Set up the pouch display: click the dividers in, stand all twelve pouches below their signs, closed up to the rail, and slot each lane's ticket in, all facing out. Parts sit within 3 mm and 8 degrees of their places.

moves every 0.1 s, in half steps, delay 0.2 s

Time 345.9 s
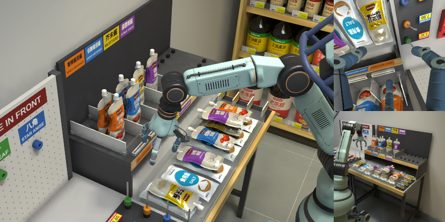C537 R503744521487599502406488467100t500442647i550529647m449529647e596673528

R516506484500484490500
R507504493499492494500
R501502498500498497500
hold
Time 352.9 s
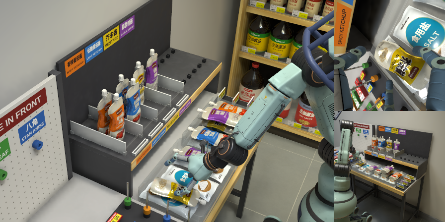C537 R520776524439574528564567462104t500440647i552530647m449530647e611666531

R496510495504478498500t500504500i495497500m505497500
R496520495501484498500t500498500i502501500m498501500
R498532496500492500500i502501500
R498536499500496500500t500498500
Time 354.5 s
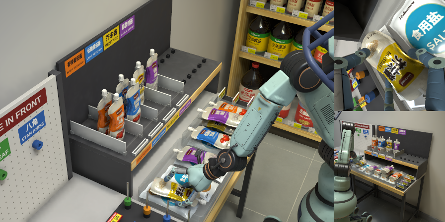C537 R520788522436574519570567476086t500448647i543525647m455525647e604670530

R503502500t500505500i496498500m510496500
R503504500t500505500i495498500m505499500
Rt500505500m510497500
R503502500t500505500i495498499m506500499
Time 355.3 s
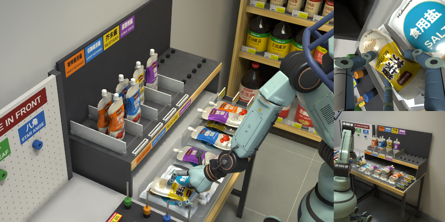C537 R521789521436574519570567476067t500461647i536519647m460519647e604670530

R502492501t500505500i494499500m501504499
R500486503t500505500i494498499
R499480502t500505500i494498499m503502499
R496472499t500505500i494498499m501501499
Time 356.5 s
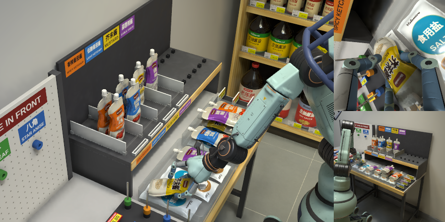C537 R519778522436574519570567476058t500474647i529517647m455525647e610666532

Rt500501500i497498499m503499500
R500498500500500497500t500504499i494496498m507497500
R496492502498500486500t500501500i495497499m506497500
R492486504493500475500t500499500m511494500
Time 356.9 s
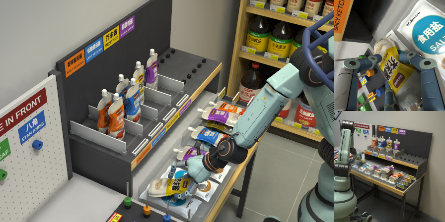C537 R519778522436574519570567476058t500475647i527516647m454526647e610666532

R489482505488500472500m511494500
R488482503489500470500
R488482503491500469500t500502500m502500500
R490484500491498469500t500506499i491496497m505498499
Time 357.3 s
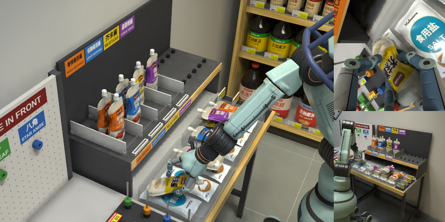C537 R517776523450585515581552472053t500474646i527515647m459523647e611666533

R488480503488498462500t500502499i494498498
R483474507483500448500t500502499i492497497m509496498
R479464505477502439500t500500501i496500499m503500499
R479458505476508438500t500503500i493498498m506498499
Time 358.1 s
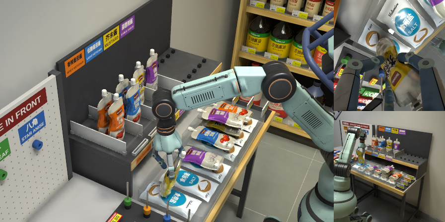C537 R512763524516598492589482459047t500480645i525512647m459522647e588683535

R506444536486566485500i492498497
R511450543491568491500m508497499
R514456549495570496500t500498501i497501500m503500500
R515464551497566498500t500501500i493499498m507498499
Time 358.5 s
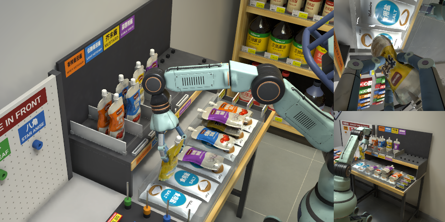C537 R512750530523593471559463428044t500482645i525511646m460521647e583689541

R518468550497566498500t500501500
R520470551496568499500
R521470550497568500500t500498501i496501499m504500500
R521470550497568500500t500501500i493499498m507498499
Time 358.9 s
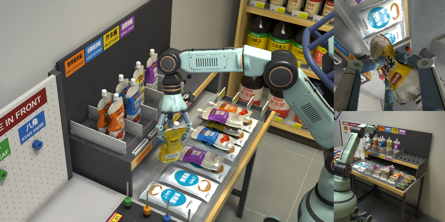C537 R515743541507591460516459410042t500483645i524510646m461521646e594680547

R519470548497566500500
R519470546497566500500
R520468544499568502500t500499501i496502500m504500500
R520468544499566502500t500501500i493500498m507498499
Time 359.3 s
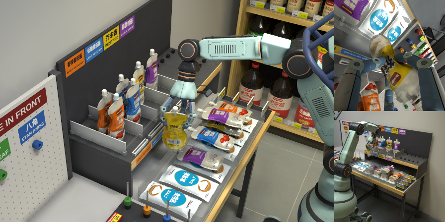C537 R519737551486590460470457415041t500483645i523510646m461520647e607670549

R518470543499566502500
R515472541499568502500t500502499
R515470541499568502500m508498499
R515470538499566504500
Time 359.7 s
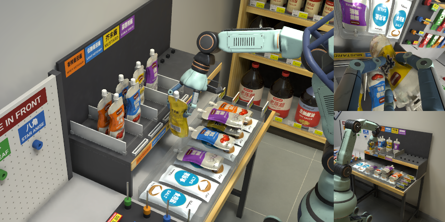C537 R522731561467590471433456441040t500484645i523509646m462520647e620663547

R514470539499566504500t500501500m507498499
R512470538500566503500
R505472538500568503500
R498474538501568506500i492500498m507498499
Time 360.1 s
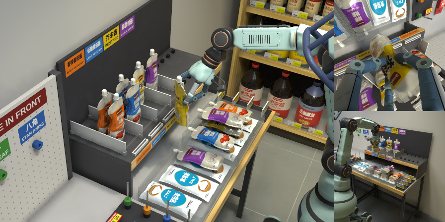C537 R525725570454588490414453481039t500484645i523509646m462520647e630659543

R488478541501566508500t500501500
R476480544503560510500
R460486545505546511500i493500498
R444492546507530515500
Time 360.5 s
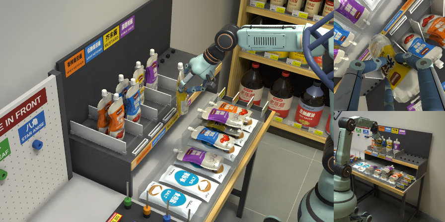C537 R524720578451587511415450519038t500485645i522509646m463519647e634658541

R434498546507518515500i494500499m506499499
R430500543506508512500t500499500i495501499m505500499
R432502540506502509500m504500499
R438502534i495501499m504500500
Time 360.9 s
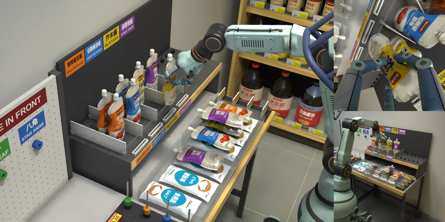C537 R510719590448581527428441537038t500485645i522509647m463519647e626660544

R451502527t500501500m505499499
R470500518t500502500i492499498m508498499
R486498509t500503499
R496498502t500502500
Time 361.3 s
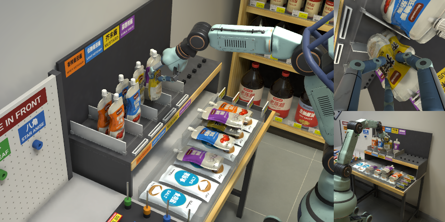C537 R498719597446579528430439537040t500484646i523510647m461519647e613666548

Ri494500498m506499499
Rt500499500m505500499
Ri495501499
Rt500499500i496501499
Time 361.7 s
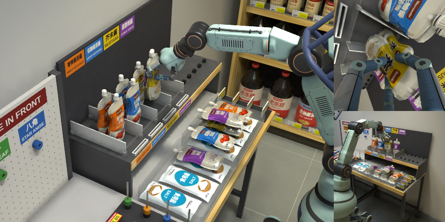C537 R497719597446579528430439536037t500486646i522509647m463518647e611668549

Rm504501499
R500498500i496501499m504501500
hold
hold
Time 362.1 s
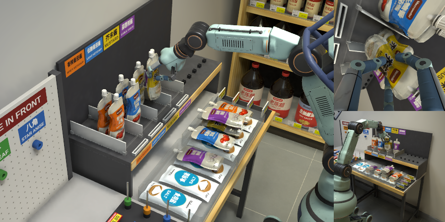C537 R497719597446579529430439536039t500484646i522509647m462519647e612668549

hold
Ri496501499
hold
hold
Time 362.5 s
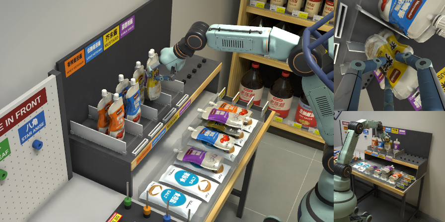C537 R497719597446579529430439536040t500484646i523509647m461519647e611668549

hold
hold
R497502498500502503500
R492506494504506505500
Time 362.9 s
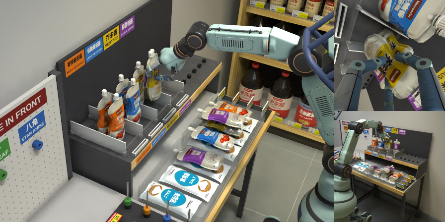C537 R497719597446579529430439536040t500484646i523509647m461519647e611668549

R488514489505508506500
R483522486506510509500
R487530488504508508500
R491538491504504505500
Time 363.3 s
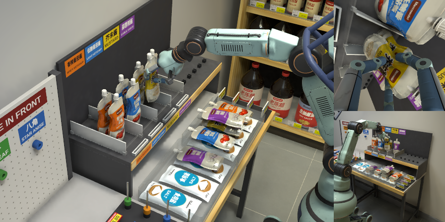C537 R494722596444576533434435538040t500484646i523509647m461519647e611668548

R496540495502502504500
R498538499
R500532500
R502524501
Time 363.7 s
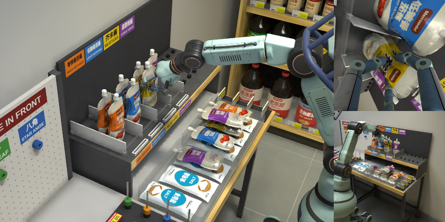C537 R492730594442573536438432539040t500484646i523509647m461519647e610668548

R503516500
R503510500
R500506500
Rt500499501
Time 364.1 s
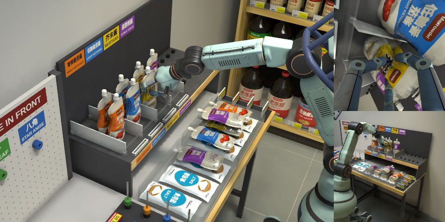C537 R493735595442573536438432539040t500485646i523510647m462520647e609669548

Ri496500499
hold
hold
hold
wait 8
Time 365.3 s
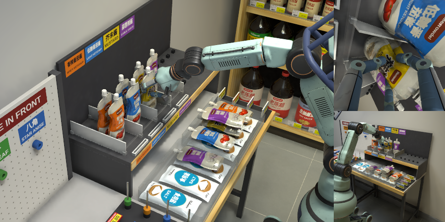C537 R493735595442573536438432539040t500484646i522511647m462520647e609669548

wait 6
R502502501500500497500t500499500
R504502505496500495500t500494500i500502499m507498499
R504502505496500495500t500488500i503504499m510496499
R504502505498500496500t500486500i504504499m511495499
R503502502498500496500t500488500i505504499m509496499
R503502502498500496500t500491500i505505499m506498499
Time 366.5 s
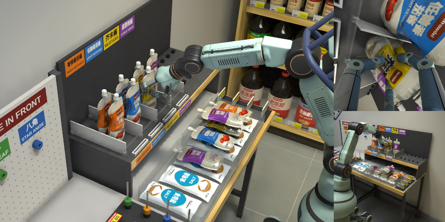C537 R493735595444575535436434540045t500478646i525513647m463520647e609669548

R502502504498500496500t500494500i504505499
R502500504
R500500503498500499500
Ri498501500
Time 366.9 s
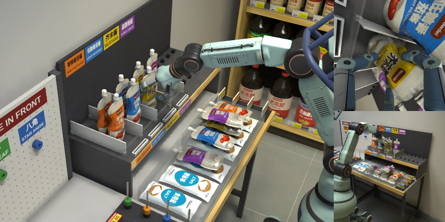C537 R494736596446577534434436541058t500465646i534518646m468519647e608669549

hold
Ri496500500m504498499
hold
Ri495500500
Ri495499500m504498500
hold
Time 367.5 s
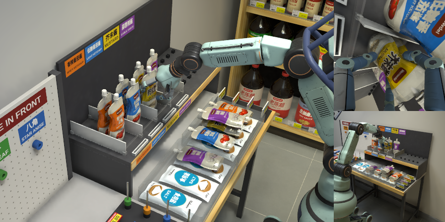C537 R494736596447578534434437541059t500464646i534520646m468518646e608670549

Ri496499500
Ri496499500
Rm505498499
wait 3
Ri496499499
Rm505499499
hold
Ri497499499
Rm505499499
hold
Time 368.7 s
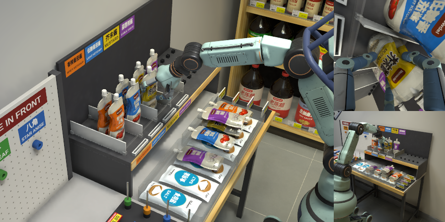C537 R494736596447578534434437541057t500464646i531518646m468518647e608670549

R500498500
R500494500i497499500
R499490502498498499500
R498486506498494499500
R497484510500494500500m505500499
R497484510500494500500
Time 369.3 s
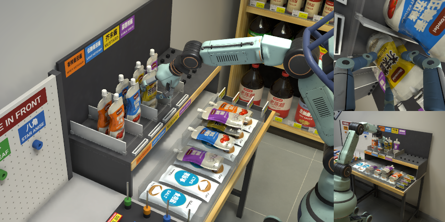C537 R494734597447578532433438541057t500464646i532518647m469517647e608670549

R497486508498492499500
R497492508i495500499m504502499
R499496504500496500500
hold
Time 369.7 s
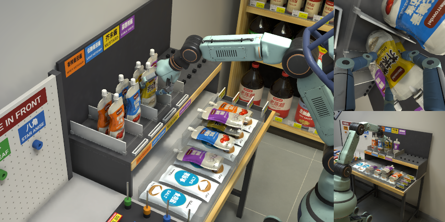C537 R493732598446579529431438538056t500464646i532517647m469517646e608670551

hold
R500498500i495501498m503502499
hold
Rm503502500
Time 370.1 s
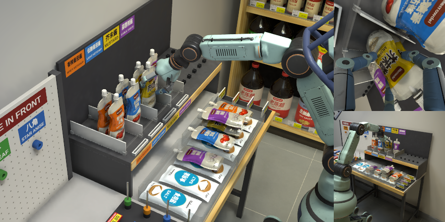C537 R493732599445579528430438537056t500464646i532517647m469517646e607670551

Ri496501499
hold
Ri496501500
Ri496502500
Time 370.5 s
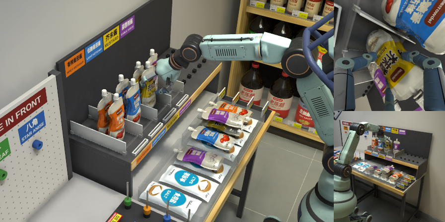C537 R493732599445579528430438537057t500464646i531518646m468519647e607670551

hold
hold
hold
Rm505501499
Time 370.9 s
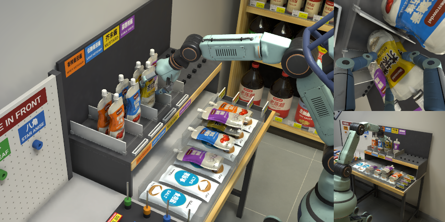C537 R493732599445579528430438537057t500464646i531519647m468519647e607670551

hold
Ri496500499m505500499
R502500501
R502504501
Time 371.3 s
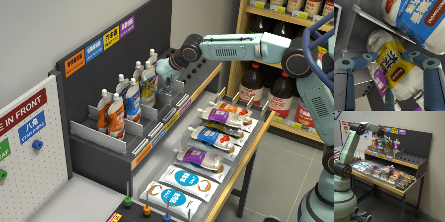C537 R493732599445579528430438537057t500464646i531519647m468519647e607670551

R500510500
R500514500
R501514498i497499499m504500499
R503508500
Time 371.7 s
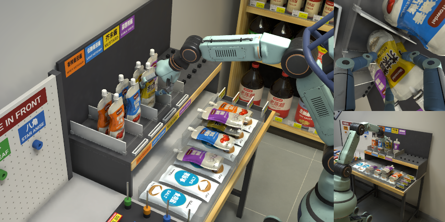C537 R493733599445579528430438537057t500464646i531519647m469519647e607671551

R500504500
R500502500m503500500
Ri496500500
hold
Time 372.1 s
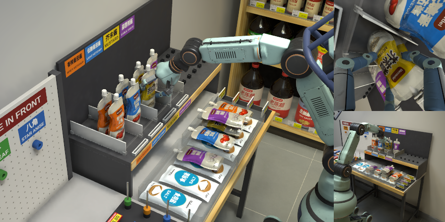C537 R493735599445579528430438537057t500464646i532518646m469519646e607671551

hold
hold
Ri495499499m503499499
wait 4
Ri496499499m502499500
hold
hold
Ri496499499
Rt500499500i497499499m502499499
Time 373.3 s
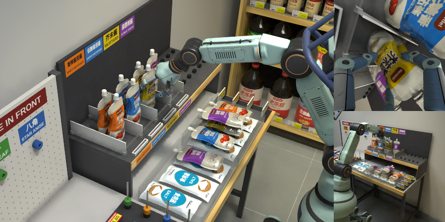C537 R493735599445579528430438537057t500463646i531518646m468518647e607671551

Rt500496500i500501499m499501499
Ri501502499
R501502498t500497500i501502500m499502500
Ri501502500m499501500
Rt500497500i503503500m497503500
R502502501t500498500i502502500m498501500
R503504500t500495500i505504500m494504500
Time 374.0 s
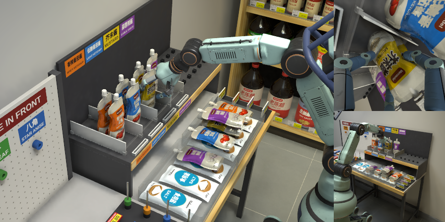C537 R493735599445579528430438537065t500460646i535520646m465520646e607671551

R503504500t500498500i503502500m497502500
R503504500t500494500i507504500m494503500
R503504500t500498500i502500500m499500500
R503504500t500493500i505502500m496502500
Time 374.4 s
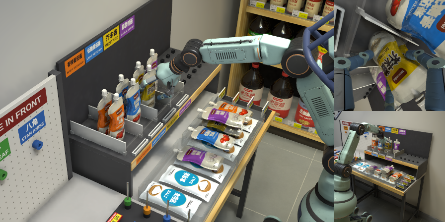C537 R494736599445579528430438537075t500456646i539523646m460523646e607670551

R503504500t500498500i501500500m499500500
R503506500t500493500i505503500m495503500
R503506500t500499500i501500500m499501500
R503506500t500493500i506503500m494504500
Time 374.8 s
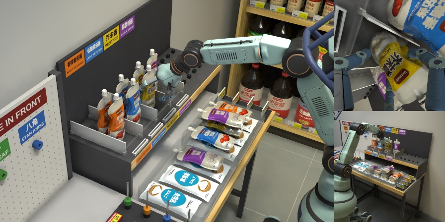C537 R494737599445579528430438537083t500450646i543525646m457525646e608670551

R503504500t500499500i501500500m499501500
R501504498t500494500i505503500m494503500
R501504498m496502500
R507500497498500496500
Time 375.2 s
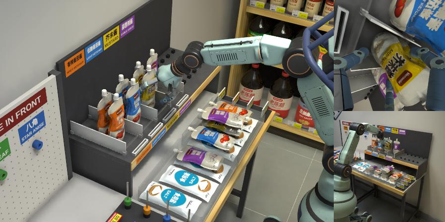C537 R495738599445579528430438537093t500445647i547527646m453527646e608670551

R516494492495500489500t500499500
R525486486493500485500
R530480482492500487500
R533476482494500491500
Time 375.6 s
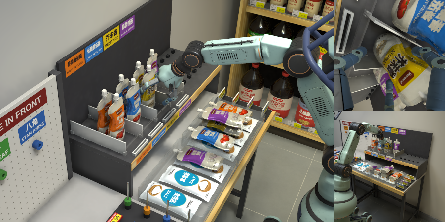C537 R496738598447580528429440537100t500441647i550529646m450529646e608670551

R532478483496500492500
R523486489497500493500
hold
hold
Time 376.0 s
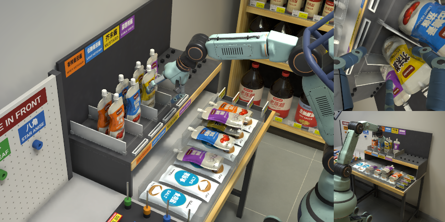C537 R504734594455586524424449540100t500442647i550529646m450529646e612667549

hold
R500500500
hold
R501502498498500499500
R509512491496500492500
R520526482491502481500
